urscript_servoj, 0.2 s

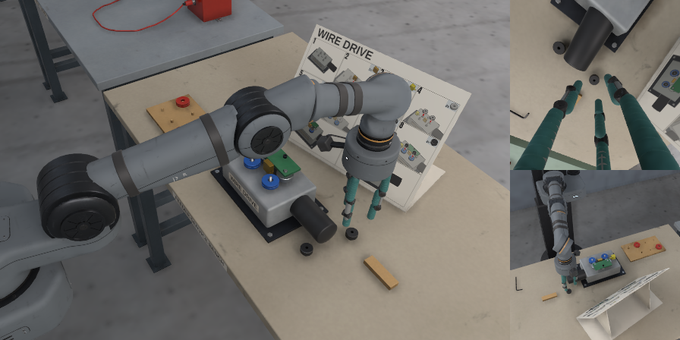R joints 12 -1 70 31 -28 95 -27, 721 -127 87, -1 1 -100, 22 98 1, 52. Torso joints 801. Base. Camera 161 -584 877, 39 60 -70, 84 -54 2
servoj([0.2065, -0.0193, 1.2267, 0.5342, -0.4956, 1.6605, -0.4698])
rq_move(152)
set_torso([0.801])
set_base([0.000, 0.000, 0.0000])

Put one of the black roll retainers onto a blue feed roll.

servoj([0.2096, -0.0212, 1.2469, 0.5332, -0.4934, 1.6296, -0.4880])
